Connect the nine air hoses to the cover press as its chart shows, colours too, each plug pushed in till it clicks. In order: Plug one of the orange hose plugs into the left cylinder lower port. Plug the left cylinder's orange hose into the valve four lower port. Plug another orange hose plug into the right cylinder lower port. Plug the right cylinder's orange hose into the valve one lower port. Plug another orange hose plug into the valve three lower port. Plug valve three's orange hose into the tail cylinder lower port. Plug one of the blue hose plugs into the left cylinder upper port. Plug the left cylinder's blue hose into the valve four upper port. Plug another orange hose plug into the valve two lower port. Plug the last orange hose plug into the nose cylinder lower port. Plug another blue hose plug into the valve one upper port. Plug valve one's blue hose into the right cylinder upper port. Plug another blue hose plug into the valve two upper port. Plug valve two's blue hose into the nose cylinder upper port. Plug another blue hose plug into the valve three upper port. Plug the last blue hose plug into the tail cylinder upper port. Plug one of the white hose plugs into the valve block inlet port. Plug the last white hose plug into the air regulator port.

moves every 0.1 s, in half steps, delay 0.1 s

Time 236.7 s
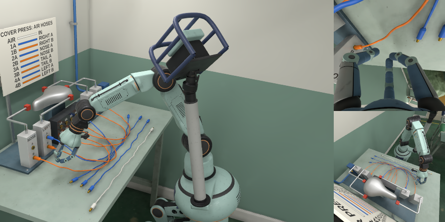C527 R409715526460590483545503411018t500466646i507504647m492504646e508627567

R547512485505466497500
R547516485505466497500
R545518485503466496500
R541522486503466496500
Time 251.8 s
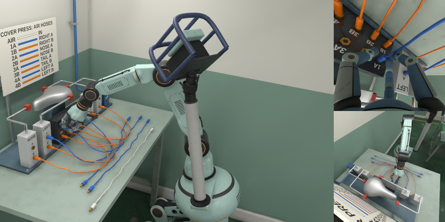C527 R398711585450586506487500401019t500465647i507504647m493504647e511626579

hold
R505490497
R511480496
R526474504500504498500
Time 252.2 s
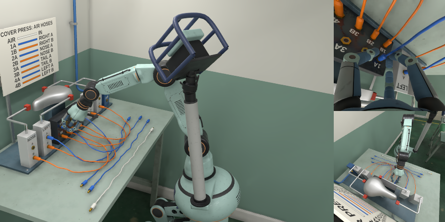C527 R399710585450586506487500401018t500466647i507504647m493504647e512626579

R540472519500508498500
R548474538500520498500
R556480556501532496500
R556488566501536496500
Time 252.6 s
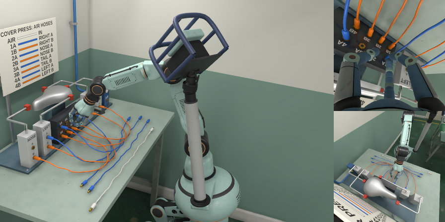C527 R408704591452587512476500403018t500466647i507504647m493504647e519622579

R553492572501538496500
R551496573499538494500
R551500575499538494500
R549502575501538496500
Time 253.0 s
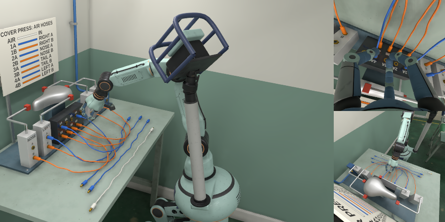C527 R420702607460589524450501413018t500466647i507504647m493504647e526619580

R549504575501538496500
R547506575501538496500
R545508574499538496500
R546510576499538496500
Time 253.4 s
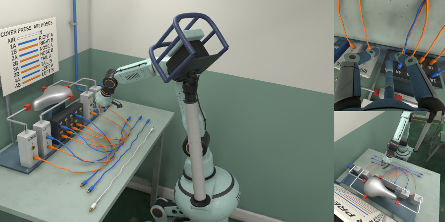C527 R431704624471590533427502431018t500466647i507504647m493504647e528618581

R544512576499538496500
R545514574499538496500
R542516576499538496500
R544518576499536496500
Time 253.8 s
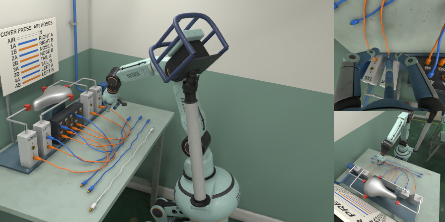C527 R441706641484591538411503455018t500466647i507504647m493504647e526619583

R544522576498536498500
R543524572498538498500
R541528572498538498500
R541532574498538498500
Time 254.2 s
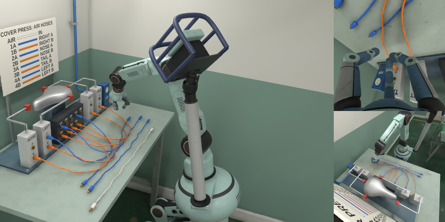C527 R450711658496592539402504481018t500466647i507504647m493504647e521622588

R541534570498536498500
R535534558498530498500
R527532543500522498500
R518524527500512500500
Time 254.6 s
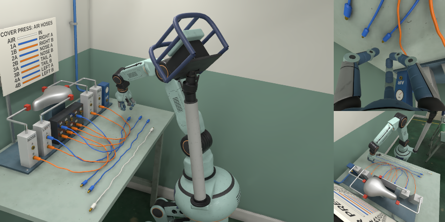C527 R459719672507593536400505506018t500466647i507504647m493504647e516627596

R512516516
R507508509
hold
hold
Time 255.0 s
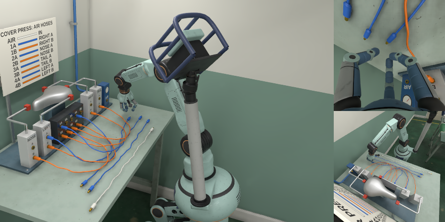C527 R461722676508593536401505509018t500466647i507504647m493504647e515628599

hold
hold
R498510489500504498500
R497522481500510498500
R495540481502516500500
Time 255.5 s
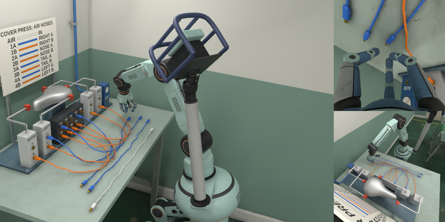C527 R461724674510593536401506512018t500466647i507504647m493504647e514628599

R496552485502518500500
R497550491500514500500
R501538496
R500524500
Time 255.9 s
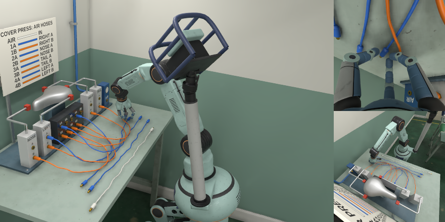C527 R460734671514592536403506523018t500466647i507504647m493504647e510631601

R500512500
R500508500i501500501
Ri504501503
Ri506502504
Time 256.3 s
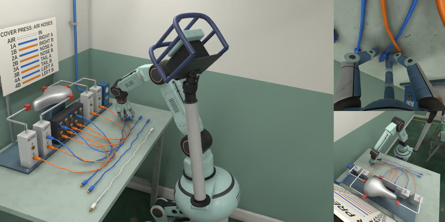C527 R460736671513592536403505522017t500466647i504503645m491504647e509632601

Ri509503505
Ri512505506
Ri514506507
Ri516507507
Ri518508507
Rt500506500i498498501m506497499
Ri497498501
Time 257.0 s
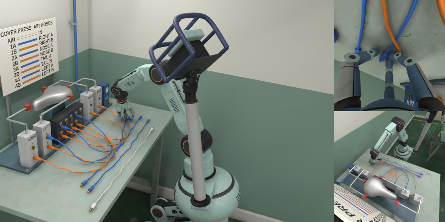C527 R460735671513592536403505522017t500466647i505503646m491504647e509632601

Rt500506500m506497499
Rt500506499i496498500m508497498
Rt500506500
Rt500506498i494497496m513495493
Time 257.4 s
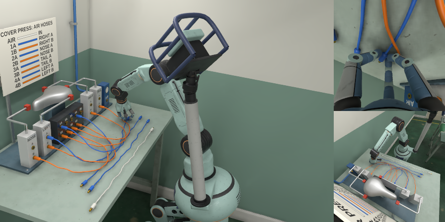C527 R460735671513592536403505522010t500473647i502501646m491503650e509632601

Rt500517493i481489485m527487481
Rt500527486i470483472m538481467
Rt500529485i467482469m539481464
Ri468482469m539481465
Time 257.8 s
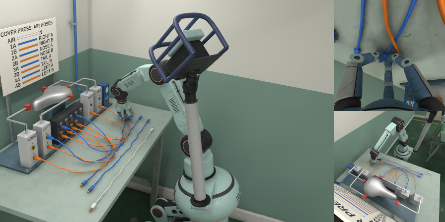C527 R460736671513592536403505522006t500476646i501500646m492501649e509632601

Rt500527486
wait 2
R502492500
R502476500
R502452500t500524488i471483473m537483469
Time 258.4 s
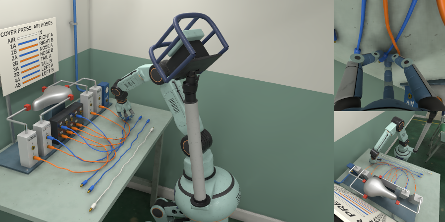C527 R460735671514592536403506522006t500476646i501500646m492501649e509632601

R506434499t500519491i476486480m531486476
R531426495
R558426491500498500500
R581430487500486500500
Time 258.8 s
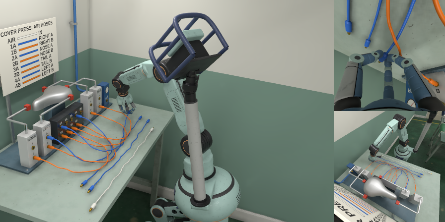C527 R463722671513593536403505522006t500476646i501500646m492501649e515627597

R592440483500472500500t500521490i474485478m533485474
R593448477498466500500
R592452470498466500500t500523489i472484475m535483471
R589456462500464500500t500526487i469482471m538482467
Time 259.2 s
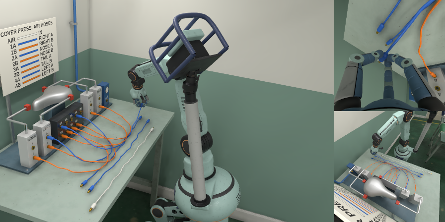C527 R482709667506593537400505505006t500476646i501500646m492501649e532618584

R576464458500468500500t500527486i468482469m539481465
R543480473498482500500
hold
Rt500524488i471483473m537483469
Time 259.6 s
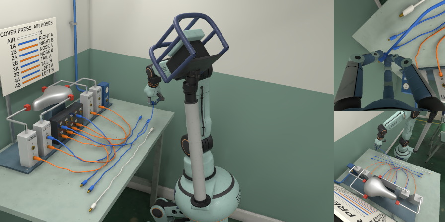C527 R497701660497593538401503483006t500476646i501500646m492500649e545614568

R498500502t500519491i477486480m532486476
R500498500500500498500
R484496497500498498500
R462492496500494500500
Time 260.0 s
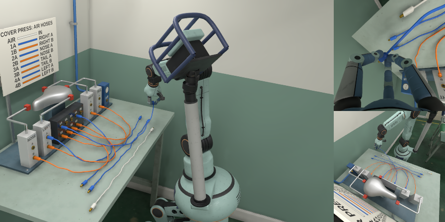C527 R497701660498593537402504483006t500476646i501500646m492501649e544614568

R444488495500484502500
R433486491500472502500
R427488490498464502500t500520491i475486479m532486475
R425490490498462502500t500519491i476486480m532486476
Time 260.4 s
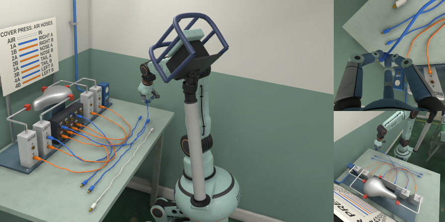C527 R486699659493593536404504471006t500476646i501500646m492501649e543614571

R425494488500462502500t500521490i474485477m534485473
R427496488500462502500t500524488i471483473m537483469
R427498488498462502500t500526486i469482469m539482465
R425502488498464502500t500527486m539482464
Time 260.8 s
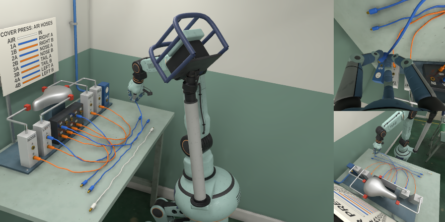C527 R469697656483593532416503445006t500476646i501500646m492501649e539615576

R425506490498464502500
R427510490498462502500i469482469
R427514490498462502500
R426518492500464502500
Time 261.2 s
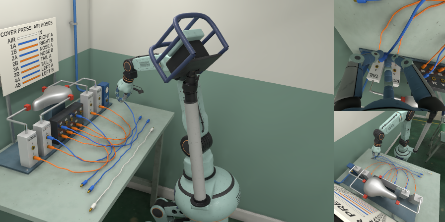C527 R452698653474594524435502424006t500477646i501501646m492501649e532617583

R428524496500464502500
R431530499498464502500
R437534502498466502500
R440538504498470502500
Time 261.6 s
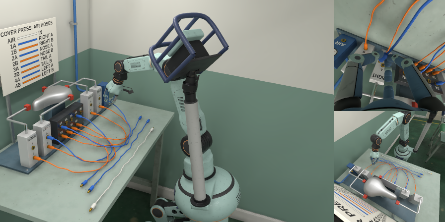C527 R436703651469594515458501409006t500477646i501501646m492501649e522622590

R450538506500480502500
R461534506
R473524506t500523488i472484474m536483470
R485516504t500519491i477486480m532486476
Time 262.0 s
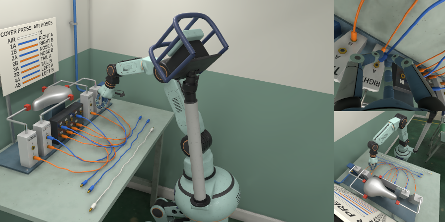C527 R425711652466594510473500404006t500477646i501501646m492501649e513628596

R494508501
hold
R500500500i476486480
hold
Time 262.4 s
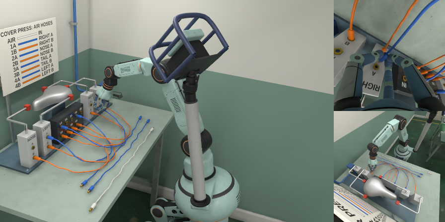C527 R423714652466594510473500404006t500476646i501501646m492501649e512629597

hold
R495490503500494500500
R491482507500490502500
R489490506
R489496504500498500500
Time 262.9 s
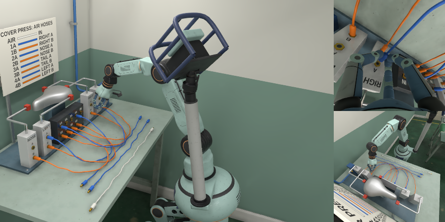C527 R421711653465593508477500403006t500476646i501501646m492501649e511630598

R489500502
R489500504
R489502504
R489502504
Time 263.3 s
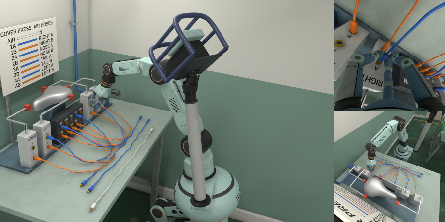C527 R419711654465593508477500403006t500476646i501501646m492501649e509631599

R487500504
R483502503t500522489i473484476m534484472
R483502505t500524488i470483472m537482468
R483502505t500526486i468482468m539481464
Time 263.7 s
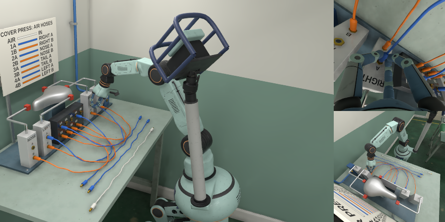C527 R417712655466594508477500403006t500477646i502501646m492501649e508633600

hold
Rt500526486m538481465
R489502502
R491502503
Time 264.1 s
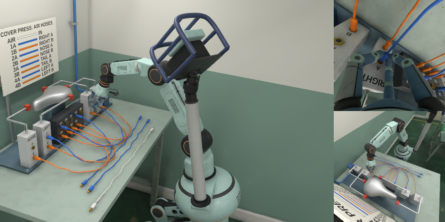C527 R417711655466594508477500403006t500477646i502501647m493501649e507633601

hold
R491502503
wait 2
Rt500489500i498499497m506500496
Rt500486499i505503500m499504499
Rt500488498
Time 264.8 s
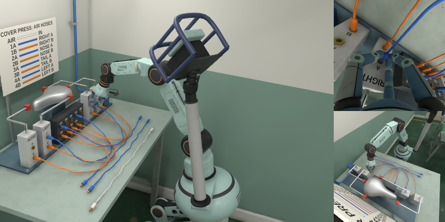C527 R417711655465594508477500403007t500476645i503501647m493501649e507633601

Rt500489499m501502498
Rt500498501
Rt500502502
Rt500504502
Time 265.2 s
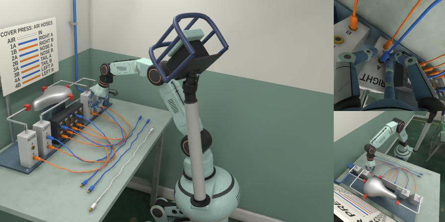C527 R416712655465593508477500403021t500462644i507504647m492504647e507633601

hold
hold
hold
R509500497499498504500t500504501i496498500m504498500
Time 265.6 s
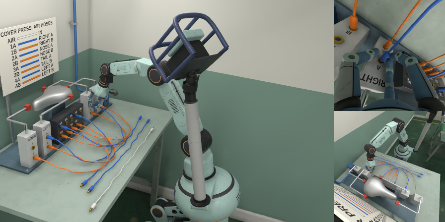C527 R416712655465593508477500403018t500466646i507504647m493504647e507633601

R517500495501494508500t500504500
R523498496504492513500t500505500
R523498498504490515500t500506500
R516500499502490514500
